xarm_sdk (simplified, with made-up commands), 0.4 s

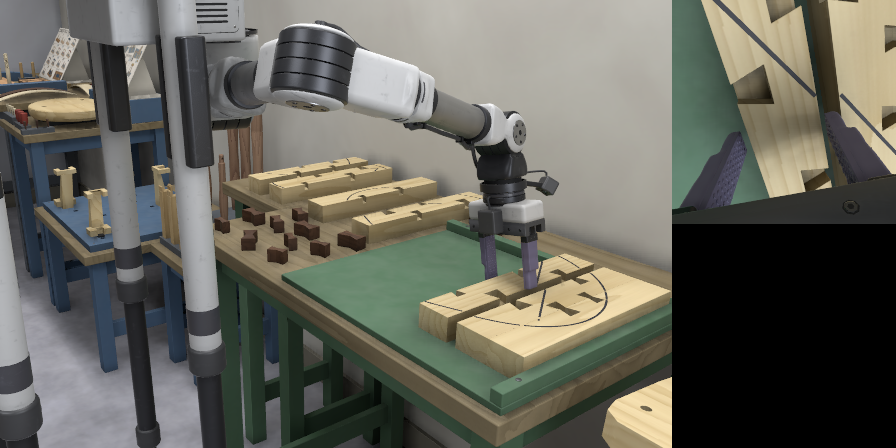R 530 -389 59, 0 -21 -98, 0 -98 21, 67. Base. Camera -272 -1023 485, 56 76 -33, 81 -59 0
arm.set_servo_cartesian([530.1, -389.1, 59.1, 168.2, 0.1, 0.0])
arm.set_gripper_position(517)
base.move(0.0, 0.0, 0.0)

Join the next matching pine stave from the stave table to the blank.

arm.set_servo_cartesian([532.4, -405.3, 62.4, 165.1, 0.2, -0.1])
base.move(-0.1, 0.0, 0.0)
